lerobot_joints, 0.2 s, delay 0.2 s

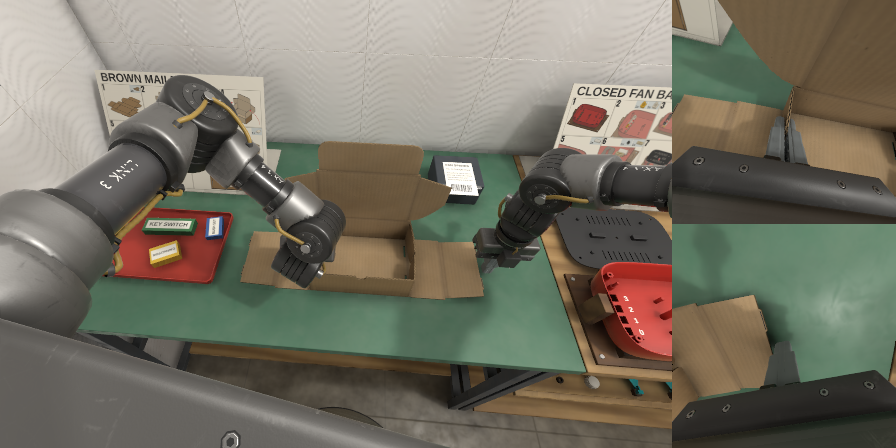R joints 87 21 -126 81 -53 3 -38, 553 -232 29, 0 0 -100, 17 -99 0, 0. L joints 80 10 -129 108 -75 -64 28, 522 168 51, 70 10 -71, 15 -99 0, 3. Torso joints 856. Base. Head 14 54. Camera 120 16 693, 57 14 -81, 24 -97 0
{"right_j1.pos": 86.9, "right_j2.pos": 21.2, "right_j3.pos": -126.2, "right_j4.pos": 80.8, "right_j5.pos": -52.9, "right_j6.pos": 2.8, "right_j7.pos": -38.3, "right_grip.pos": 0, "left_j1.pos": 79.7, "left_j2.pos": 10.1, "left_j3.pos": -128.6, "left_j4.pos": 108.1, "left_j5.pos": -74.5, "left_j6.pos": -63.9, "left_j7.pos": 28.1, "left_grip.pos": 2, "t1.pos": 856.4, "forward.pos": 0.0, "left.pos": 0.0, "turn_left.pos": 0.0, "pan.pos": 14.0, "tilt.pos": 54.1}

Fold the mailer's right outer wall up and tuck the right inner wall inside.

{"right_j1.pos": 86.0, "right_j2.pos": 19.5, "right_j3.pos": -125.8, "right_j4.pos": 80.2, "right_j5.pos": -53.0, "right_j6.pos": 2.1, "right_j7.pos": -37.2, "right_grip.pos": 0, "left_j1.pos": 78.3, "left_j2.pos": 9.3, "left_j3.pos": -129.4, "left_j4.pos": 106.5, "left_j5.pos": -75.9, "left_j6.pos": -66.5, "left_j7.pos": 30.2, "left_grip.pos": 4, "t1.pos": 856.0, "forward.pos": -0.1, "left.pos": 0.0, "turn_left.pos": 0.0, "pan.pos": 14.0, "tilt.pos": 54.0}
